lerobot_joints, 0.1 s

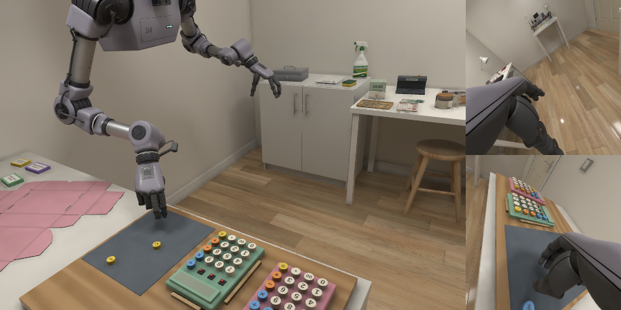R joints -33 7 112 -30 -61 69, 260 -383 64, 0 -1 -100, 59 -81 1, 28, tips 15 25 124, 22 69 125, 5 68 125, -11 40 66, -27 38 59. L joints -40 50 136 13 -55 42, 326 366 202, 0 0 -100, -100 0 0, 96, tips 15 12 123, 26 -105 124, 5 -106 125, -16 -106 122, -40 -102 103. Torso joints 692. Base. Camera 800 -1012 588, -39 82 -42, 91 40 -8
{"right_j1.pos": -33.0, "right_j2.pos": 7.1, "right_j3.pos": 112.0, "right_j4.pos": -29.6, "right_j5.pos": -61.5, "right_j6.pos": 69.3, "right_grip.pos": 29, "right_thumb_x.pos": 15.2, "right_thumb_y.pos": 25.4, "right_thumb_z.pos": 124.3, "right_index_x.pos": 22.4, "right_index_y.pos": 68.5, "right_index_z.pos": 125.4, "right_middle_x.pos": 5.0, "right_middle_y.pos": 68.4, "right_middle_z.pos": 124.9, "right_ring_x.pos": -11.3, "right_ring_y.pos": 40.0, "right_ring_z.pos": 65.5, "right_little_x.pos": -27.0, "right_little_y.pos": 37.5, "right_little_z.pos": 59.1, "left_j1.pos": -39.5, "left_j2.pos": 50.0, "left_j3.pos": 135.5, "left_j4.pos": 12.6, "left_j5.pos": -55.0, "left_j6.pos": 41.9, "left_grip.pos": 100, "left_thumb_x.pos": 15.0, "left_thumb_y.pos": 12.0, "left_thumb_z.pos": 123.1, "left_index_x.pos": 25.9, "left_index_y.pos": -105.4, "left_index_z.pos": 124.4, "left_middle_x.pos": 5.0, "left_middle_y.pos": -106.2, "left_middle_z.pos": 125.3, "left_ring_x.pos": -16.1, "left_ring_y.pos": -106.3, "left_ring_z.pos": 121.7, "left_little_x.pos": -39.7, "left_little_y.pos": -102.0, "left_little_z.pos": 103.2, "t1.pos": 692.1, "forward.pos": 0.0, "left.pos": 0.0, "turn_left.pos": 0.0}

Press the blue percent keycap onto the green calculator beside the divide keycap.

{"right_j1.pos": -37.8, "right_j2.pos": 2.0, "right_j3.pos": 113.0, "right_j4.pos": -33.8, "right_j5.pos": -56.2, "right_j6.pos": 68.0, "right_grip.pos": 30, "right_thumb_x.pos": 15.6, "right_thumb_y.pos": 25.3, "right_thumb_z.pos": 125.0, "right_index_x.pos": 22.2, "right_index_y.pos": 68.4, "right_index_z.pos": 124.9, "right_middle_x.pos": 5.0, "right_middle_y.pos": 68.2, "right_middle_z.pos": 124.9, "right_ring_x.pos": -11.5, "right_ring_y.pos": 40.5, "right_ring_z.pos": 64.9, "right_little_x.pos": -26.9, "right_little_y.pos": 37.4, "right_little_z.pos": 58.5, "left_j1.pos": -39.4, "left_j2.pos": 49.9, "left_j3.pos": 135.5, "left_j4.pos": 12.7, "left_j5.pos": -55.0, "left_j6.pos": 41.8, "left_grip.pos": 100, "left_thumb_x.pos": 15.0, "left_thumb_y.pos": 11.9, "left_thumb_z.pos": 123.1, "left_index_x.pos": 25.9, "left_index_y.pos": -105.4, "left_index_z.pos": 124.4, "left_middle_x.pos": 5.0, "left_middle_y.pos": -106.2, "left_middle_z.pos": 125.3, "left_ring_x.pos": -16.1, "left_ring_y.pos": -106.3, "left_ring_z.pos": 121.7, "left_little_x.pos": -39.7, "left_little_y.pos": -102.0, "left_little_z.pos": 103.2, "t1.pos": 692.1, "forward.pos": -0.1, "left.pos": 0.0, "turn_left.pos": 0.0}
